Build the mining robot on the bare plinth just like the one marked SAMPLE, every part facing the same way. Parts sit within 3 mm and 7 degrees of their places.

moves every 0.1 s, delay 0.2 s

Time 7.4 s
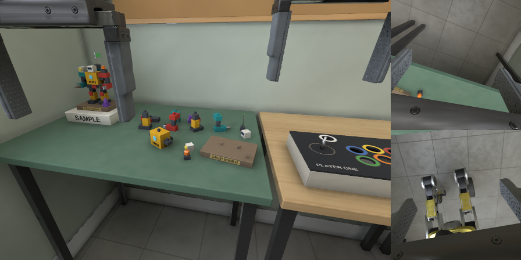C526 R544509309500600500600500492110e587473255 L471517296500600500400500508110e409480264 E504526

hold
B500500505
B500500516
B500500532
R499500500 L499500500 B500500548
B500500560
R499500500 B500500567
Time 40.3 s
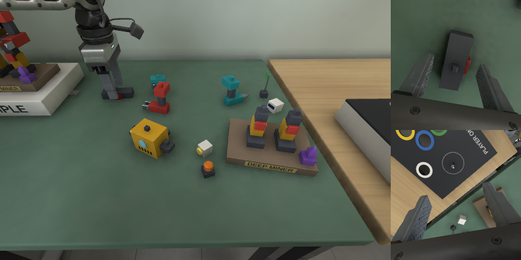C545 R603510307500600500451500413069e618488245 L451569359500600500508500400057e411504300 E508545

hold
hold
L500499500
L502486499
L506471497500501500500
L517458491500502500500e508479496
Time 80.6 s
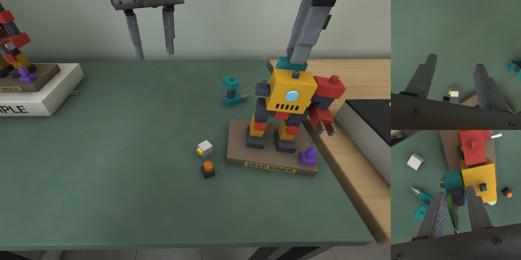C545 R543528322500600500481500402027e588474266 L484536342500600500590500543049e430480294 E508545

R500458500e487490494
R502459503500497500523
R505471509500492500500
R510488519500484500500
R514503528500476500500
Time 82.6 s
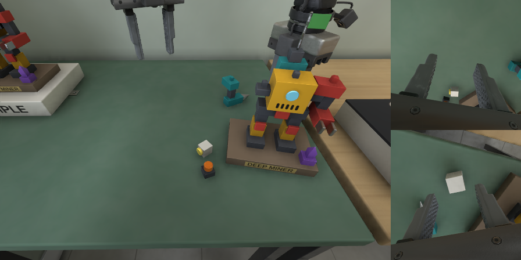C545 R554558344500600500546501411050e591494282 L484536342500600500590500543049e430480294 E508545

R500500500
R500501500
R500506501
R500513501
R500519500
R500521500
R500520500
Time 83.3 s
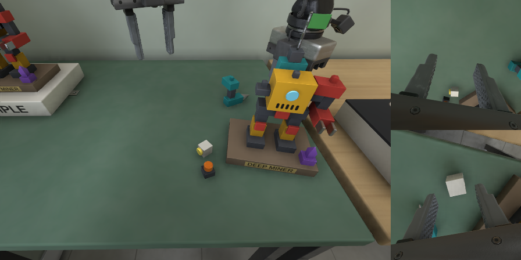C545 R554562344500600500546500411050e592496283 L484536342500600500590500543049e430480294 E508545

R500517500
R500513500
R500508500500501500463
hold
R500501500
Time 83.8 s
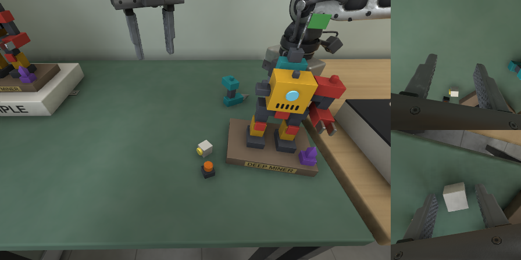C545 R554570344500600500546500411035e592499285 L484536342500600500590500543049e430480294 E508545

hold
R500498500
R500487500
R500471500
R499457500e495482493
R500448500499499500500e492479492
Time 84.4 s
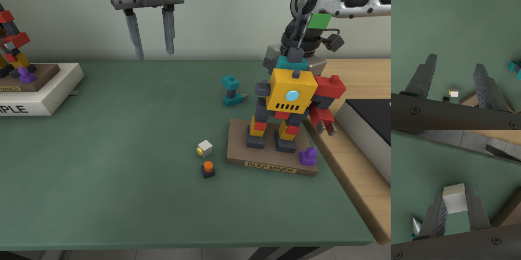C545 R554565344500600500546501411025e592497284 L484536342500600500590500543049e430480294 E508545

R499442499
R499440498500499500500
R499440497500498499500
R498441497500497499500
R497442495500495500500
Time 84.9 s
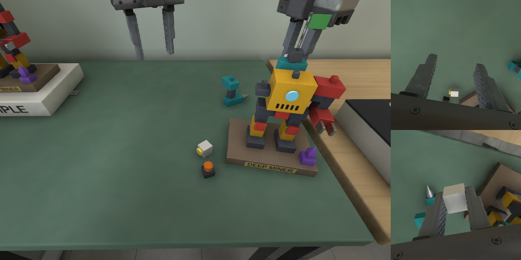C545 R554535343500600500547500412025e587487280 L484536342500600500590500543049e430480294 E508545

R497444492500494500500e480483494 L502500501
R496452489500491500500e483484493 L514500504
R493464485500487500500e490487492 L528500508
R491481478500481500500 L544501513
R488493471500476500500 L554503516
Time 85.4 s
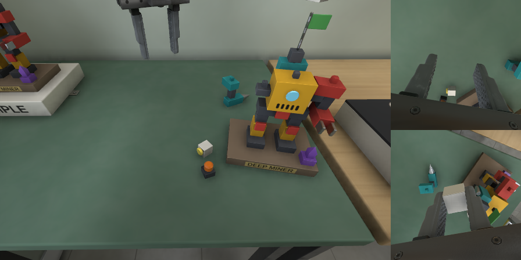C545 R552508338500600500560500420025e579479277 L490536343500600500590500543049e436481296 E508545

R486499465500472500500 L558508518
R485500463499470500500 L557513518
R485500465499471500500 L550520515
R487502468499474500500e512497488 L541525512
R489510475500480500500 L525525509
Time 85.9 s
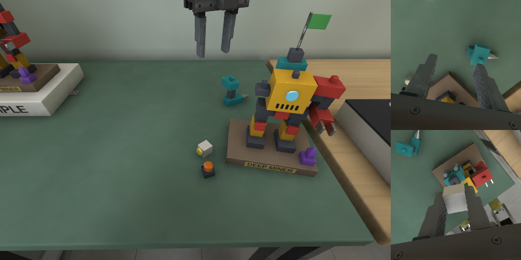C545 R544506321500600500591500459025e588476269 L519541352500600500590501543049e466492303 E508545

R492520483500486500500 L512521505
R496531492499492501500 L503512502
R499538497 L501505500
R500534499
R500523500e505505501
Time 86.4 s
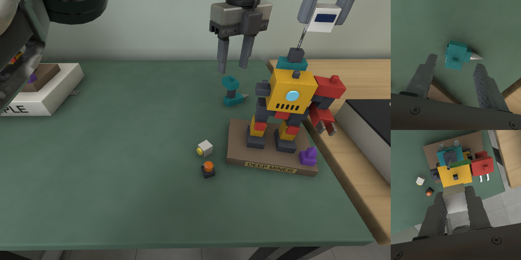C545 R541519313500600500598500481025e595479267 L526550354500600500590500543049e474499304 E508545

R500511500
R500503500
hold
hold
R500503501 L499506500
R500506501 L499513501
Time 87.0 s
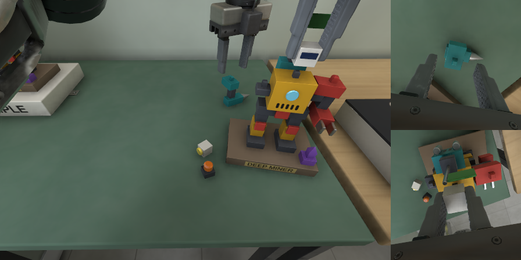C545 R541525313500600500598500481025e596481268 L526550354500600500590500543049e474498304 E508545

R500506501 L499517501e497502502
R500505500 L499517500e498502503
R500505500 L499516499e497503503
R500505500 L500514500e498504502
R500505500 L500510501e500503501
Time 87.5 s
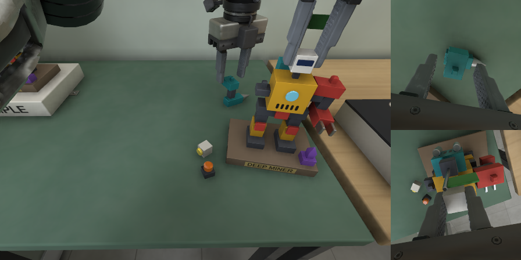C545 R541528313500600500598500481025e597482268 L525558354500600500590500543049e472500305 E508545

R500505500 L500506500500501500464
R500505500
R500505500
L500500500
hold
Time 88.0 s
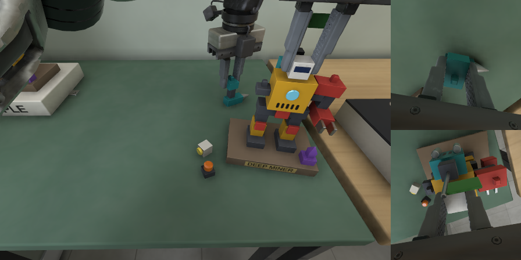C545 R541530313500600500598500481025e598482269 L525561354500600500591500542025e472501306 E508545

R500500500501500499500
hold
hold
hold
R500500500500500500510
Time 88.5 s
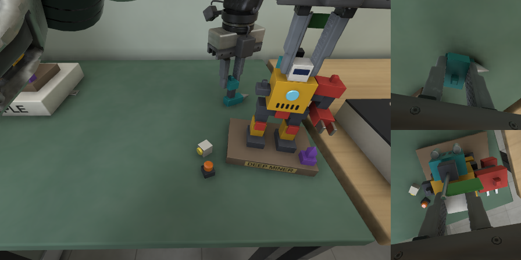C545 R541530313500600501598500481025e597482269 L525561354500600500591500542025e472501306 E508545

hold
hold
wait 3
R500494500 L500492500
R500483500 L500479500
R504473498500503500497 L501463499500501500500
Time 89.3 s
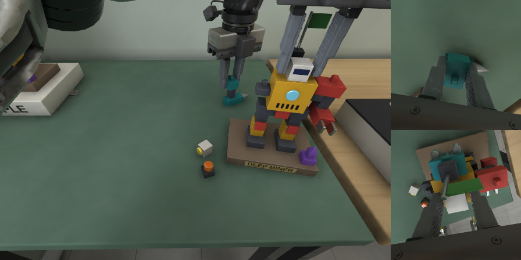C545 R541530313500600500598500480035e597482269 L525561354500600500591500542025e472500306 E508545

R512467495501508500500e501488486 L500450498500503500500
R521468491503514500500 L499444494500507500500
R529474487504519499500 L498444487500511500500
R534482484504523498500 L496447483500516500500
R536487484504525497500 L495451480500521500500
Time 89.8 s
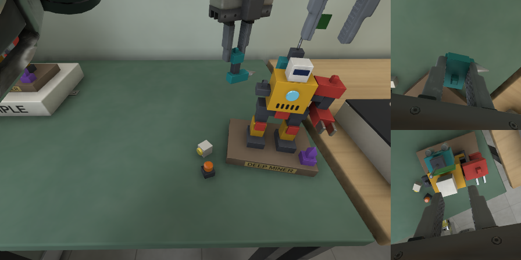C545 R547516310501600503594500466032e600478260 L525538353500600500593500536025e476493301 E508545

R537491483504525497500e518499471 L496456478499525500500
R537494483504524497500e517501471 L498462478499529500500
R538496483504524496500e516504474 L500468479500533500500
R537497483503525496500e515506476 L502474480500537500500
R535498483502524496500e513506479 L504479481500539500500
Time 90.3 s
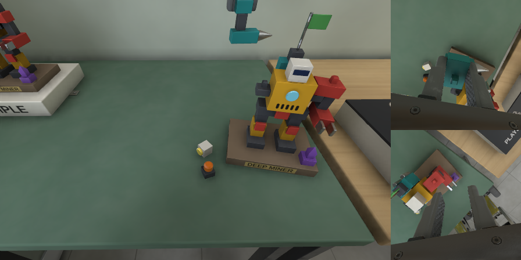C545 R566510301508599509570501429032e610478246 L524514342500600500600500492025e475484294 E508545

R532499485502521496500e511506482 L507485482500541500500
R526500488501517496500 L508490483500542500500
R519500491501512497500 L507493482500542500500
R511500494500507498500 L505497481500541500500
R505499497500503499500 L503501478500541500500
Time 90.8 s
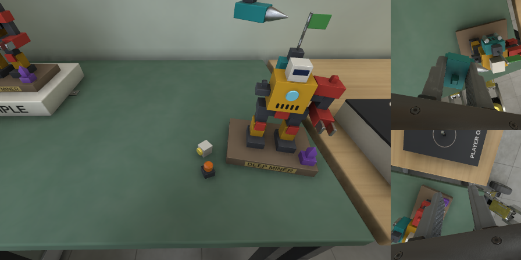C545 R583510294518598508539500408032e616482237 L526505332500600500568500427025e474480291 E508545

L502508477499540500500e481493501
L502515477499539500500
L502527480500533500500
R499501501 L501540485500526500500
L500544491499517500500
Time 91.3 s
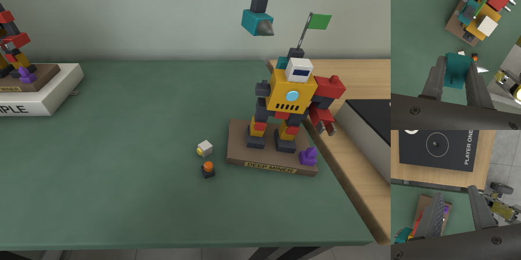C545 R585509293520598507535500406032e616482236 L528509320500600500502500400025e464478293 E508545

L500540495499508500500
L500532498
L500524500
L500516500e498502502
L500507500
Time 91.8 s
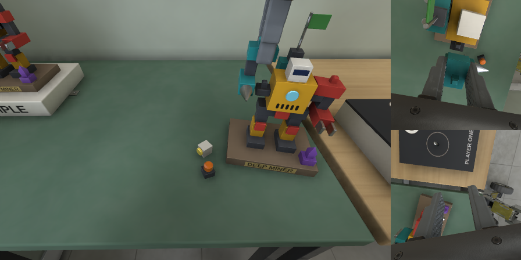C545 R585510293520598507535500406032e616482236 L528529316500600500481500402025e459483299 E508545

hold
hold
hold
L502501500
L505502499
L504503499
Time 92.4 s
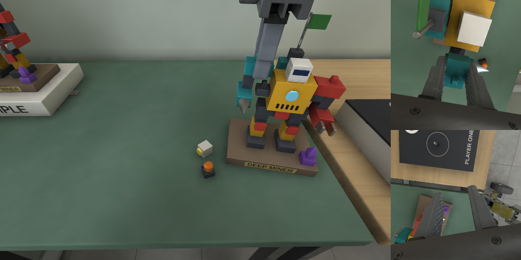C545 R585510293520598507535500406032e616482236 L528532317500600500481500402025e459483299 E508545

L501504500
L500505500
L500505500
L500505500
L500505500
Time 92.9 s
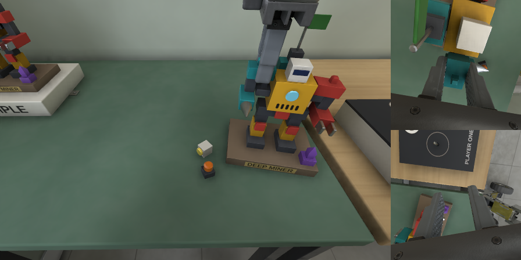C545 R585510293520598507535500406032e616482236 L530534316500600500481500402025e460484299 E508545

L500504500
L500504500
L500505500
L500505500
hold
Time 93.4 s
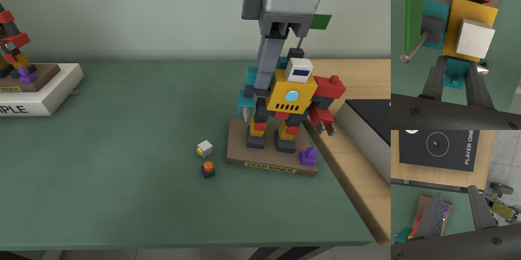C545 R585510293520598507535500406032e616482236 L530537316500600500481500402025e459485300 E508545

L500501500
hold
hold
L500500500500501500510
hold
hold
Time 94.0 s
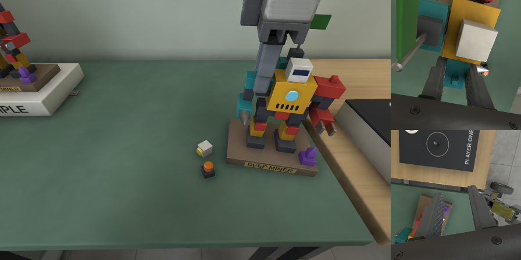C545 R585510293520598507535500406032e616482236 L530538316500600500481500402025e459485300 E508545

hold
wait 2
L500498500
L500487500
R498500500 L499476500500499500500
R485500500 L494473503500496498500
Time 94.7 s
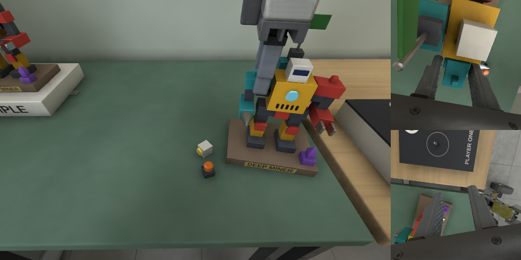C545 R585510293520598507535500406032e616482236 L530536316500600500480500402035e459484300 E508545

R470500502 L487477507500492496497
R455501503500500500500e477480512 L475485515500486494500
R447503503e471476515 L467493520499482492500
R441505503e466476518 L463498522500479491500
R439508504e463479521 L462500523501478491500
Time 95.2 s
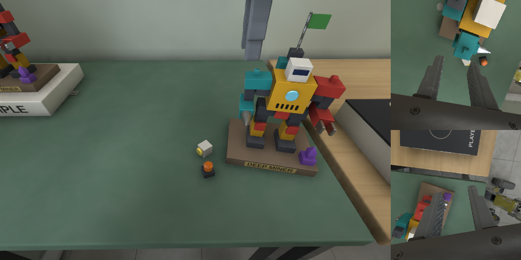C545 R568510294520598507535500406032e607474242 L520526322509600500499500400032e448482299 E508545

R439512504e460482522 L462502524502479491500
R439516504e458485522 L462503524502479490500
R441521503e458489522 L462505524503479491500
R444526503e458493522 L463507524504479492500
R448533503e459497522 L466511523504481493500
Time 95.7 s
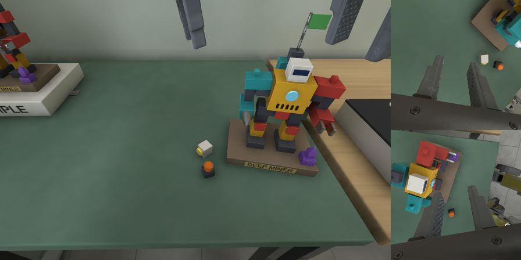C545 R536517296520598507535500406032e585465253 L500527335524596510538500408032e424485296 E508545

R452540503e460502523 L470514520503483493500
R460547503e465506523 L479517513502488496500
R469552503e469509522 L489516507502494498500
R480552502e476510519 L497511503
R488548501e482510517 L499504501
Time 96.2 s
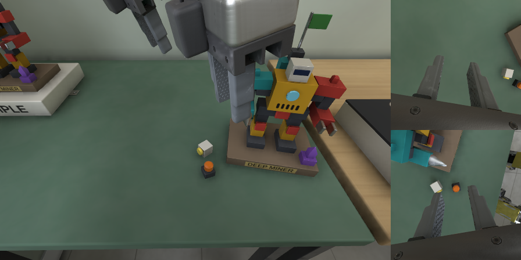C545 R513540297520598507534499406032e565466265 L487534343529593522560500420032e411491292 E508545

R494538500e488509513
R497527500e492507509
R499514501
hold
hold
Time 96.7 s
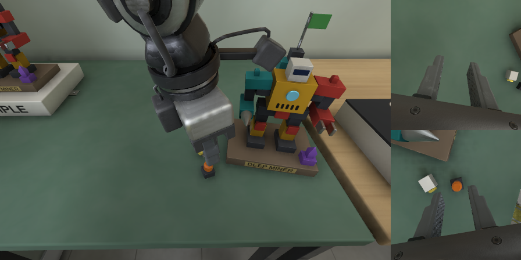C545 R509557297520598507535500406032e558470271 L487535343530593522560500420032e410491292 E508545

hold
L500500500500499500500
R500501500
R501506500 L500500500500500500500
R501513500500499500500
R501519500
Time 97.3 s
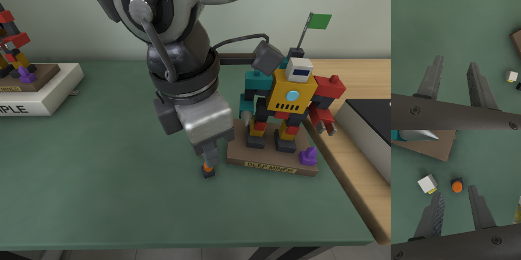C545 R509559297520598507535500406032e558471272 L487535343529593523561500421032e410491292 E508545

R502521500
R502521500
R502518501
R501513500
R501508500500500500476
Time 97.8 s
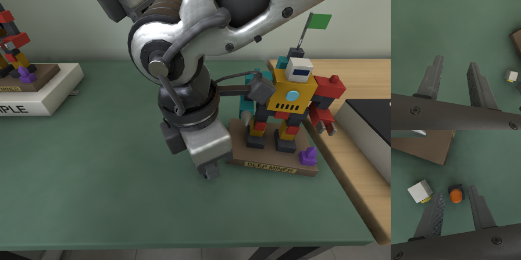C545 R510569297520598507535500406032e556474275 L487535343529593523561500421032e410491292 E508545

R500504500
hold
hold
R500498500
R500487500e503493493
R501472501
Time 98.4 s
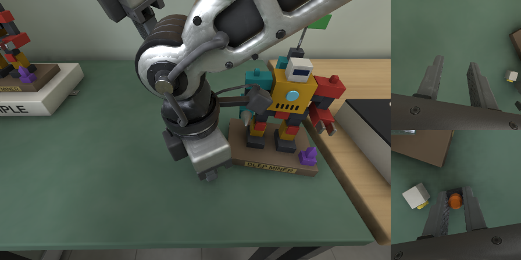C545 R510571297520598507535500406019e555475276 L487535343529593523561500421032e410491292 E508545

R502458501500499500500
R505449502500497500500
R508445503501495500500
R513445504501492500500e524488481
R518448506500489500500e526491482
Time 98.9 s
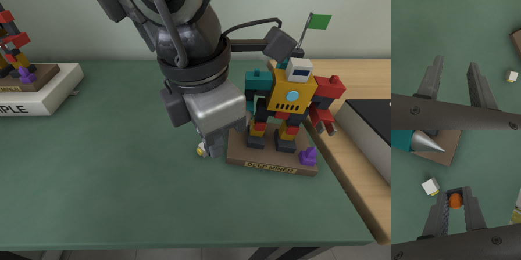C545 R512549298519598509539501408019e564469269 L487535343529593523561500421032e410491292 E508545

R523452508501486500500e530496484
R528459509501482501500e534501487
R532465510501479501500 L502500498
R535472512502477501500 L508500487e502493496
R538479513502476501500 L516501474
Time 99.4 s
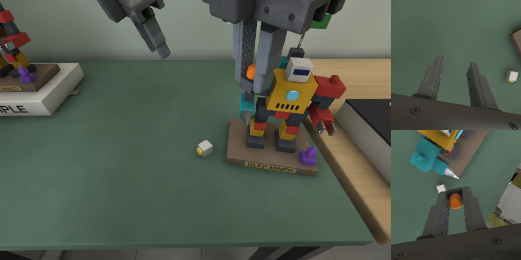C545 R525524302513598515564503423019e581467261 L487535343530593523561500421032e410491292 E508545

R539485512501475501500 L525503460500501500500
R540490512501474501500 L530507451
R539495513501474501500e537521492 L532515448500501500500
R538500512501475501500e533522491 L530523450
R530511509501480501500 L524533460
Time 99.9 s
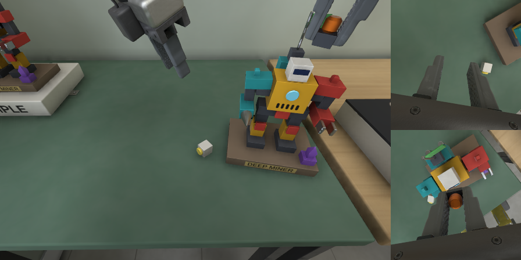C545 R546517309502598522591507460019e603477257 L500539322530593523560500420032e414485290 E508545

R520520506501486501500 L517540472
R509522504500493500500 L509536484e515499508
R503519501 L504527493e510500506
R500512500500500500500 L501514498
hold
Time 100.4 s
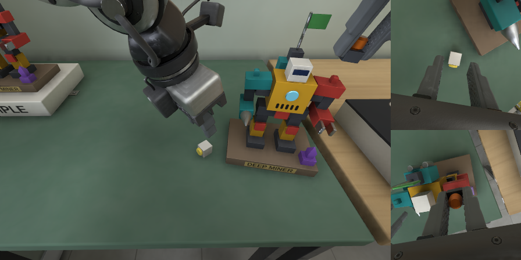C545 R555525312496597522598508481019e612486255 L508556309530593522560500420032e423482293 E508545

hold
hold
hold
R500502500 L501506501
R499505500 L501513502
R499506500 L502519502
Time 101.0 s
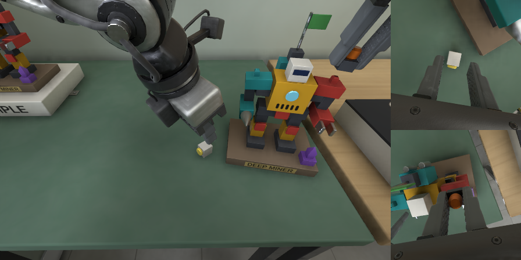C545 R555526312496597522598509481019e613487255 L508557309530593522560500420032e424483293 E508545

R499505500 L503520502
R500505500 L503520502
R500505500 L502517502
R500505500 L501512501
R499505500 L501508500500500500476
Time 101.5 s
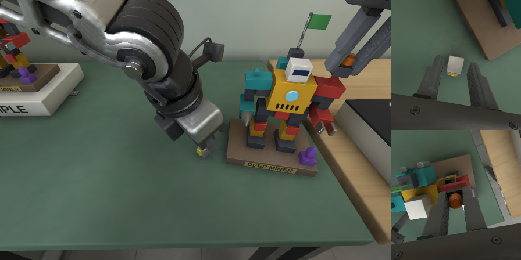C545 R555529312496597522598509481019e613488256 L509567310530593522560500420032e428486298 E508545

R499505501
R500504501
R500503500
hold
hold
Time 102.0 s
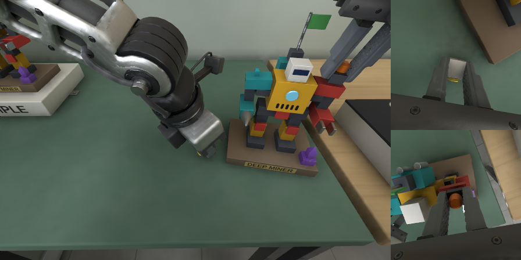C545 R555532312496597522598509481019e614489256 L509570310530593522560500420019e429486298 E508545

hold
R500500500500500500510
R500500500500500500504
hold
hold
hold
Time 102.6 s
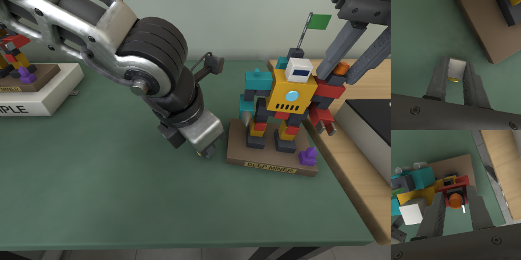C545 R554532312496597522598509481023e614489256 L509570310530593522560500420019e429486298 E508545

R498499501
hold
R498500500
R500500500
R501500500
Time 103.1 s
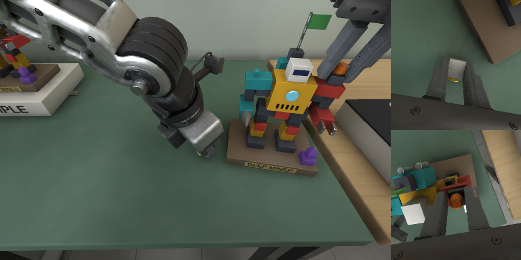C545 R554532312496597522598509480023e613488257 L509570310530593522560500420019e429486298 E508545

R502500500 L500492500
L500479501e495491491
R501494499500500500506 L501462501500499500500
R501482499e496492496 L503449501500497500500
R500468500501500500540e492487495 L506442502499494499500
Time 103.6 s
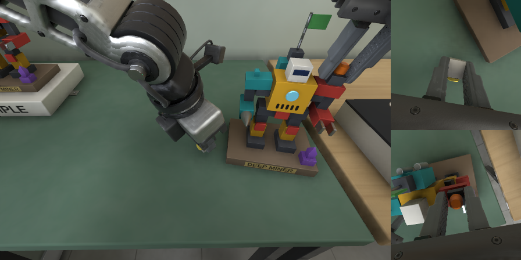C545 R555531312496597522598509480029e613488256 L509562310529593522560500420019e426483295 E508545

R501457500500500499540e490485496 L508441504499491499500
R506457500500500500521e492488496 L512445505499486499500
R514466499500500500500 L517450507498481499500
R527479499 L521459509498476498500
R541491499 L524469511498472497500
